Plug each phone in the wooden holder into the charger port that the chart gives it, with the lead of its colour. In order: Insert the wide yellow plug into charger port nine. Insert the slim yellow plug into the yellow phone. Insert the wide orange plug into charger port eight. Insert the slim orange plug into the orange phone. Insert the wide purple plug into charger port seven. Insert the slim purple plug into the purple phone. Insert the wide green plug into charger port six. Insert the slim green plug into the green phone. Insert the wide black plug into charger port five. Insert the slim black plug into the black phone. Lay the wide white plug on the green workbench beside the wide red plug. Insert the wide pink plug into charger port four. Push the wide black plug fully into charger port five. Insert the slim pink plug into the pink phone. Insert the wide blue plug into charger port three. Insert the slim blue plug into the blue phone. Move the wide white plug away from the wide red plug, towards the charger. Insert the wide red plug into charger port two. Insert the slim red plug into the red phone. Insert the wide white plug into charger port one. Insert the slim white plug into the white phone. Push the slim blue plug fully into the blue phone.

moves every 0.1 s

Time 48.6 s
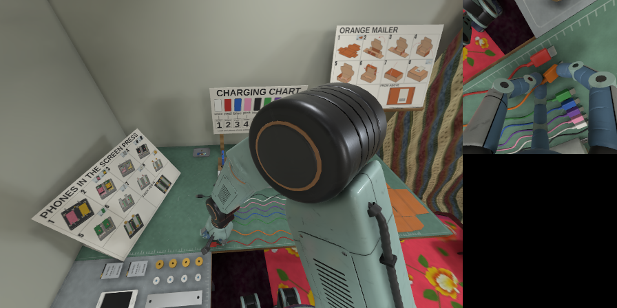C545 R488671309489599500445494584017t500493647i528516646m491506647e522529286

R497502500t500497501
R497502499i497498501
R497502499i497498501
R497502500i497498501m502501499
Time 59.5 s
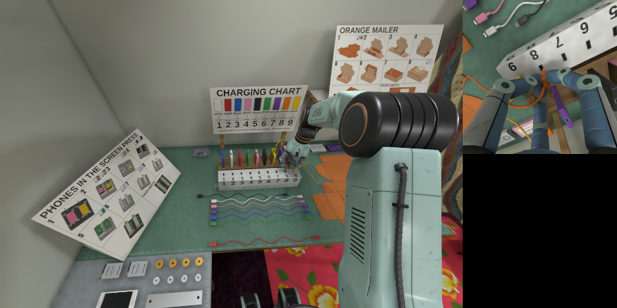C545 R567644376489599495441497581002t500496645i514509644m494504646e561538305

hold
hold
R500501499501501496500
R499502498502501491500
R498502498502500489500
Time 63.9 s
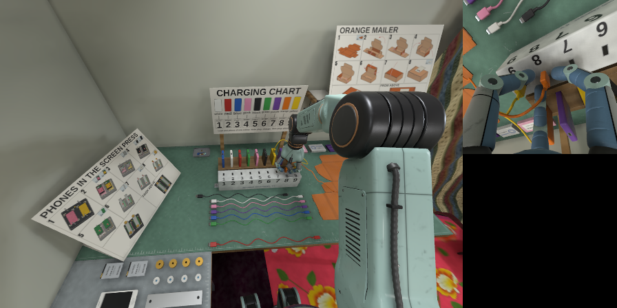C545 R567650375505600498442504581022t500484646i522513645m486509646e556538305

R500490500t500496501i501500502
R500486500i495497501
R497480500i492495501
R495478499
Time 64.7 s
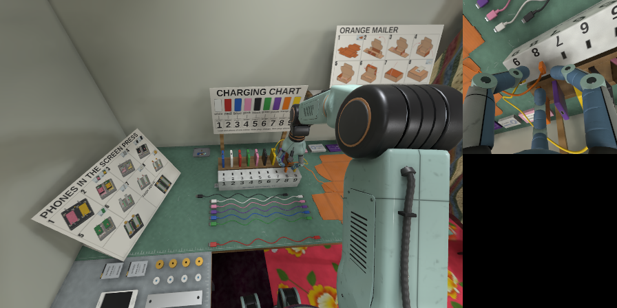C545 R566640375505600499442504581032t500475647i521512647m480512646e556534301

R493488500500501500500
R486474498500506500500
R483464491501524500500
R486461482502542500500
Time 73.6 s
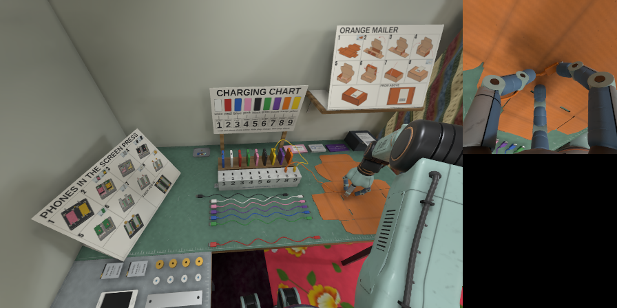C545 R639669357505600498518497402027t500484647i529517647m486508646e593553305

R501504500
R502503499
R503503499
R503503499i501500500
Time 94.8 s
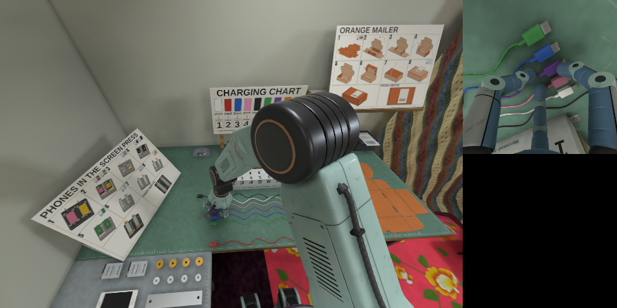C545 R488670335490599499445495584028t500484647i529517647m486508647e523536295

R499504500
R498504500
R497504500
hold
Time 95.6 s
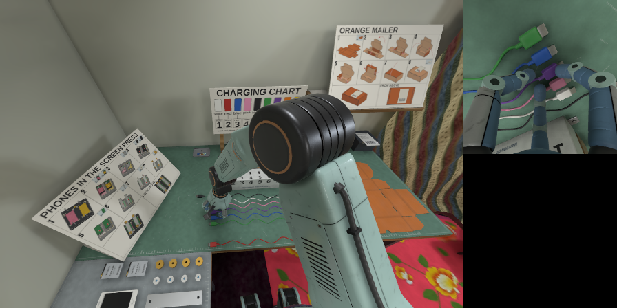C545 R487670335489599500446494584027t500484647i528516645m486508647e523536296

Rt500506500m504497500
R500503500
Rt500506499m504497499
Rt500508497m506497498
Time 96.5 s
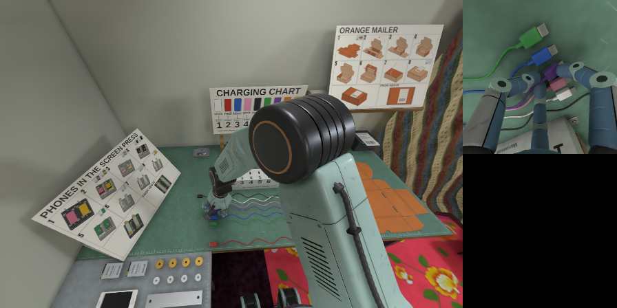C545 R487670335489599500446494584017t500492646i529517645m492505646e523536296

Rm506495496
Rt500509495
Rt500510494m505493496
hold
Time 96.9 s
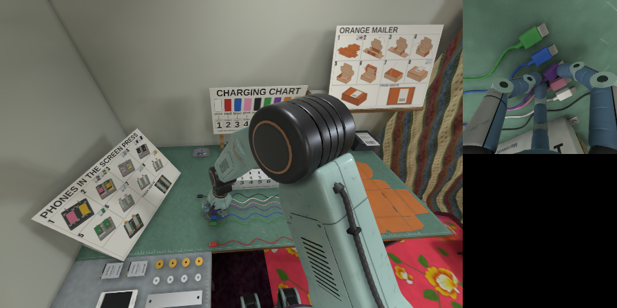C545 R487670335489599500446494584016t500494646i529518645m492506646e523536296

R499503500t500498501i498498502m498500501
R498503500
R497503500
R497503499i498498501
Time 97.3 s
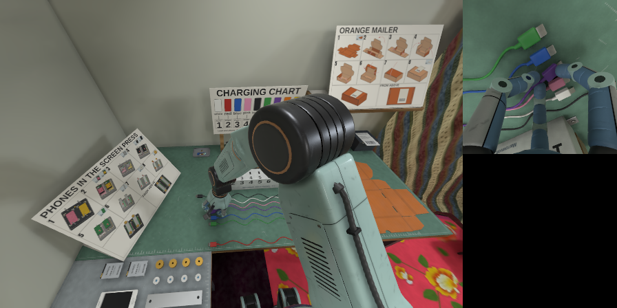C545 R486670335489599500446494584018t500491647i527516645m490506647e522536296

R497504499i498498501
R497503499i498498501
R497503500
R497502500i499498501
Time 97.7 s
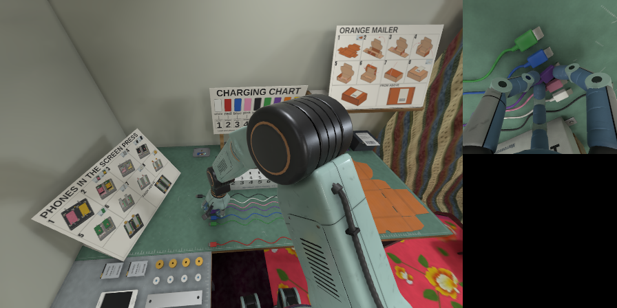C545 R486670335489599500446494584017t500491647i524515645m488506648e522536296

R498501499i498499502
R499499499i501500501
R499497500t500506497i498498499m508496496
R499494500t500510495i492495497m513493493
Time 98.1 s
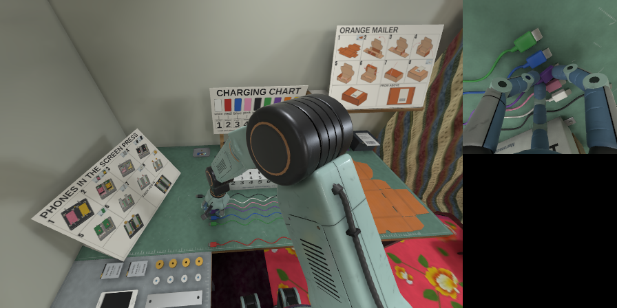C545 R485669334489599499446495584015t500492647i523513646m490506647e522536295

R500491500500500498500i492495497
R501492499501500492500t500505498i498499500m507494496
R501494499501500485500t500505498i500500501m507493496
R502495500501500478500t500506497i499500500m509492495
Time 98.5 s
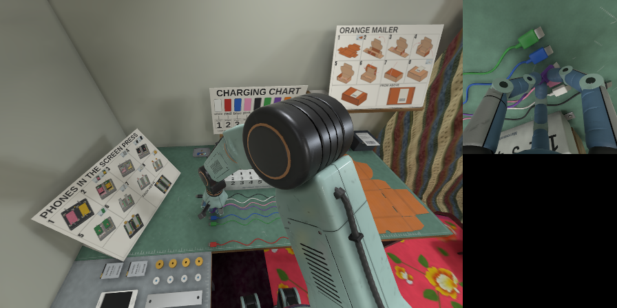C545 R486666334501600500445500584009t500494646i518510644m491507647e520535293

R503495501501500474500t500508496i497498498m511491493
R503495501502500472500t500509496i495497498m512491493
R504495501503500471500t500510495i495497498m513490492
R505498500503500471500t500511494i495497497m515489490
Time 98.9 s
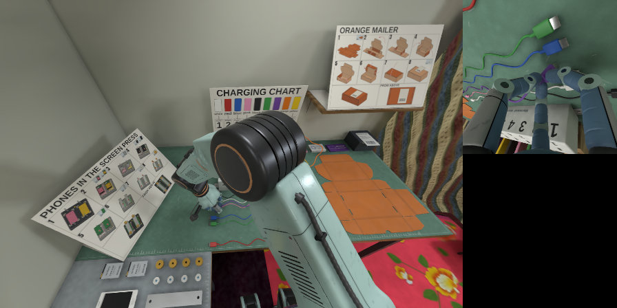C545 R489664335540592502449520584006t500495646i515508643m492508647e508543293

R506501500502501472500t500511494i495497498
R506502500501501476500
R504502500501500482500
R503502499501499490500
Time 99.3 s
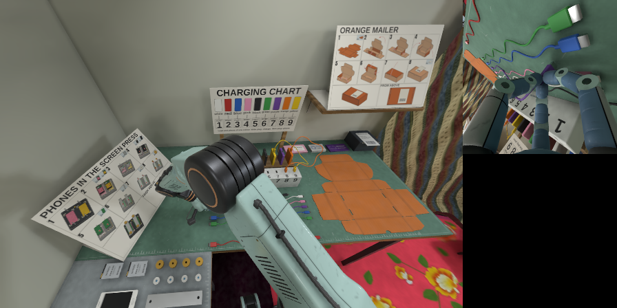C545 R492663335569573504459534585003t500495646i512507642m492508647e497556296

R501501499
Rt500507496i502501501m511490493
hold
hold
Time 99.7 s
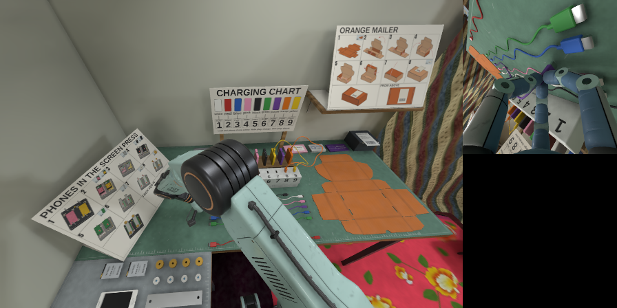C545 R492663335571570505460535585004t500495646i512507642m492508647e496557296

hold
hold
R501501499
hold
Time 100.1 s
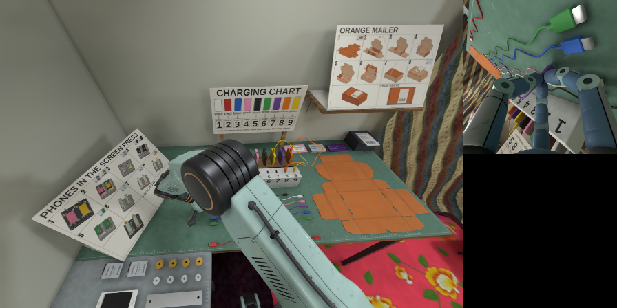C545 R492663335571570505460535585005t500495646i514508643m492508647e496557296

R500500500
hold
hold
R500500499502504501500
R501500498505510502500
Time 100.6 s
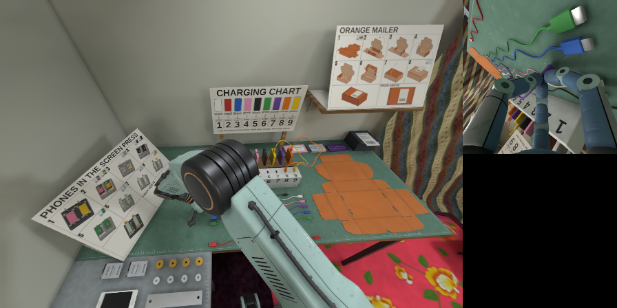C545 R492664335571571504461534586005t500495646i514508643m492508647e496557296

R501501499505509502500
R501504499
R501506500
R500507500
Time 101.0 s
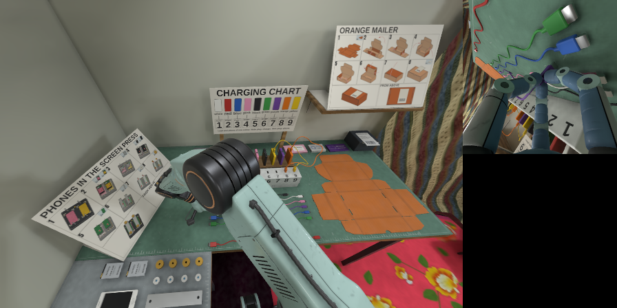C545 R492664334570572502468529590005t500495646i514508643m492508647e496557296

R501508500499500505500t500510495i498499499m514489492
R501507500499500514500t500511495i497498499m515489491
R502507500499500520500i496498498m516489490
R503507500498500521500
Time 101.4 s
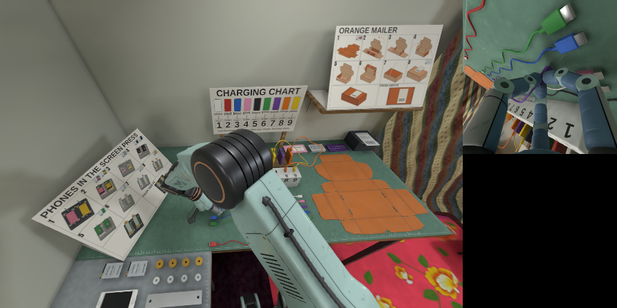C545 R492664334557582501464524590003t500495646i511506642m491507647e502550296

R503507501498500522500
R502507501498500522500t500511495
R502507501498500522500
R502507501498499522500
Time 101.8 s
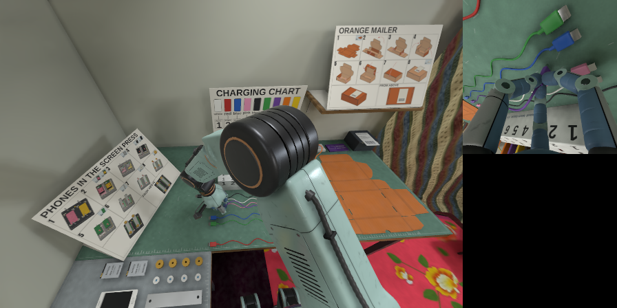C545 R493664334532595499459515590001t500496645i510506641m491506647e514539294

R501507502499499516500
hold
hold
hold
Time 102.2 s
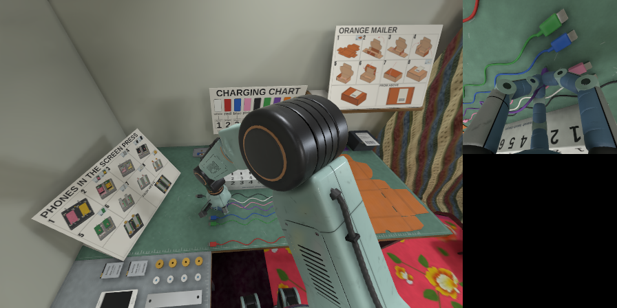C545 R493664334516599498456508589000t500499644i510506641m492504647e519535293

R500509501500500509500
R503509500501500516500
R504509501501500512500m517491490
hold
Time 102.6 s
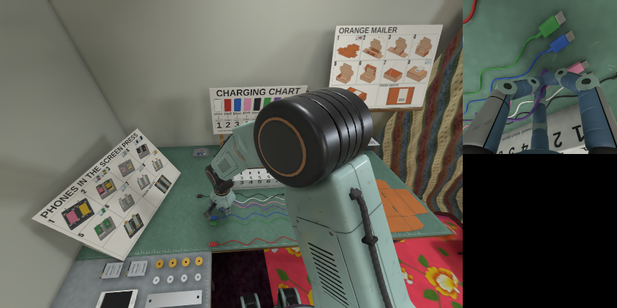C545 R494665334501600499456501590000t500500643i511506641m491505647e524533293

hold
hold
hold
R499503501
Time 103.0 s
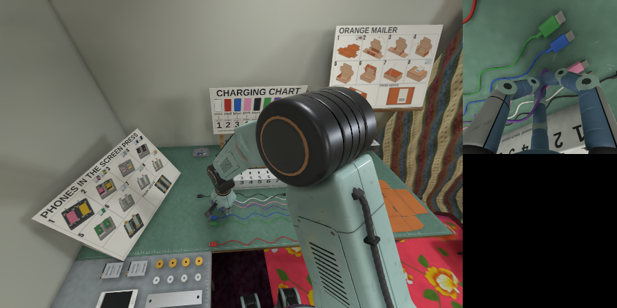C545 R494665334500600499456501590000t500500643i511507641m491505647e524532293

R499499499500500501500
R493499498500498507500
R487500498500496514500t500507496
R485501499500495517500t500506497i499499500m516491491
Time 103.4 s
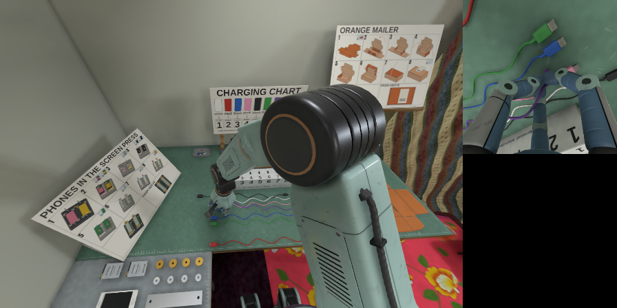C545 R492664332493600499454498589000t500500644i511507642m491505647e526531292

R485502500501495517500t500507496i497499499m517490489
R485502500501495517500t500500502i508505505m506496499
R487502499500495516500
R493504500501497511500m507496499
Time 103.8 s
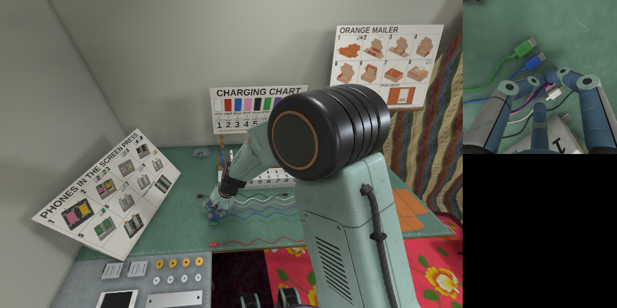C545 R484665332466594498450484585005t500499647i516510645m490505649e529532294

R501505502501499504500t500500499i502501501m509496497
R504506501t500505497i494496498m512494493
R504505500t500509495i488493495m517491489
R503502500t500512493i486492493m520489486
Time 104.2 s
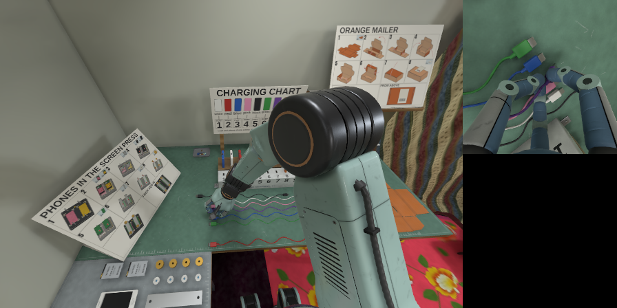C545 R485667332463593499449481584001t500500646i514508645m492505649e529534296

Rt500511494m519488487
R500500500t500507497i497498499m515490491
R500500500t500503499i501501501m511492493
Rt500504498i501500501
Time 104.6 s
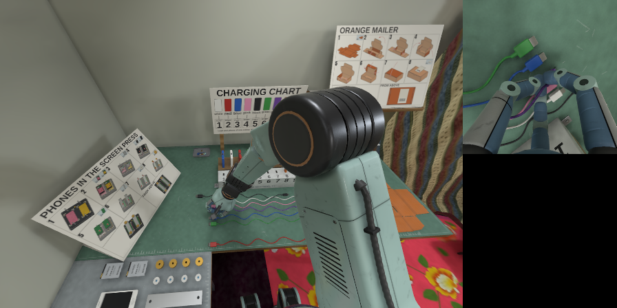C545 R485667333463593499450481584000t500501646i511507644m492506649e529534296

Rm512491493
Rt500506497i498499499m514491492
Ri497498498m515490491
hold
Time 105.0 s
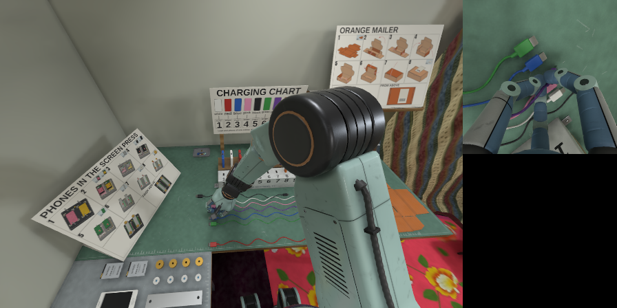C545 R485667333463593499450481584001t500501646i512507644m492506650e529534296

Rt500506497
Ri497498499
Rm515490491
Ri496498498m516489490
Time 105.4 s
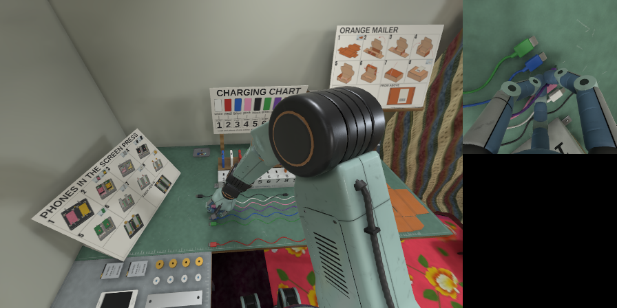C545 R485667333463593499450481584001t500501646i512507644m492506650e529534296

Rt500496500i505503502m496501500
Ri504502500
hold
Rt500496500i504502500m497502500
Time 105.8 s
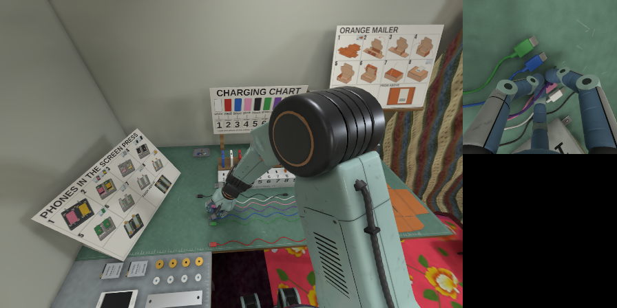C545 R485667333463593499450481584006t500498646i515509644m488507650e529534296

Rt500496500i505503501m497502500
Ri505503502m497502500
Rt500496500i505503502m497502500
Rt500496500i505503501m497502500
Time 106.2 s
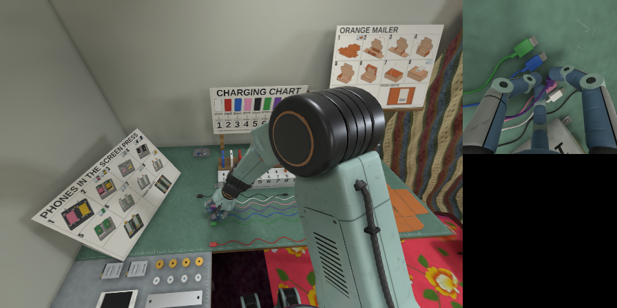C545 R485667333463593499450481584014t500494646i519511646m485509650e529534296

Rt500496499i504502500m497501499
Rt500496499i504502500
Rt500495500i505503500m500500499
Rt500493502i505503501m501499499
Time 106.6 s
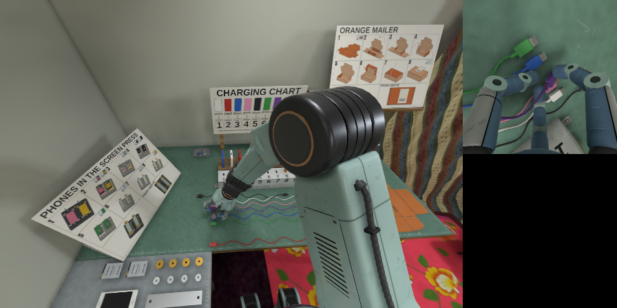C545 R485667333463593499450481584023t500489645i524514646m482510649e529534296

Ri504503500m502499498
hold
Rt500499500m502499499
Ri501500500
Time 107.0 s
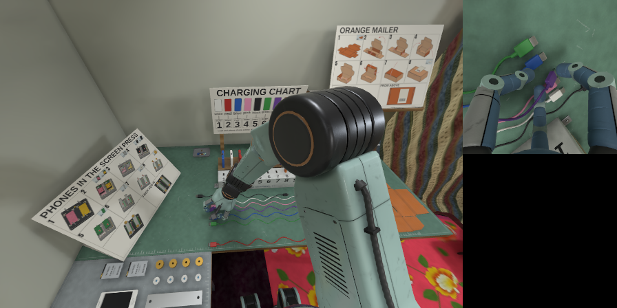C545 R485667333463593499450481584029t500483647i529517646m484509647e529534296

hold
R500500501
hold
hold
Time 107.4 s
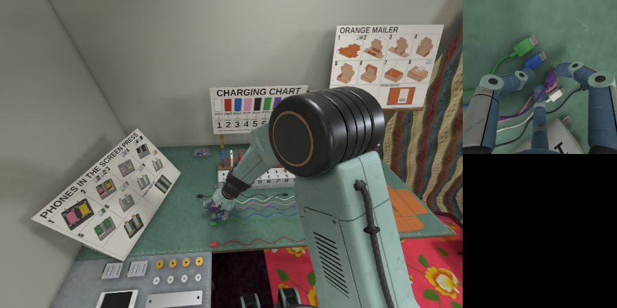C545 R485667333463593499450481584029t500483647i529517646m485508647e529534296

R500499499
R500499498
R500500496
R500500495
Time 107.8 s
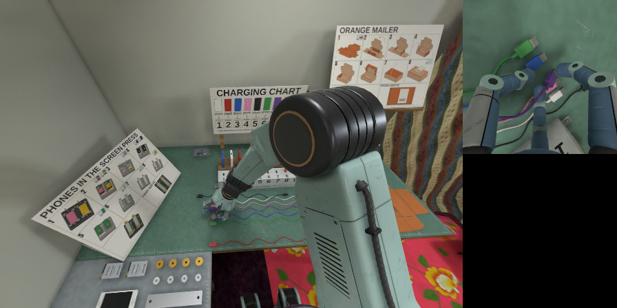C545 R485667332463593499450481584029t500483647i529517646m485508647e529533295

R500499496
R501499496
R501499495
R500500497
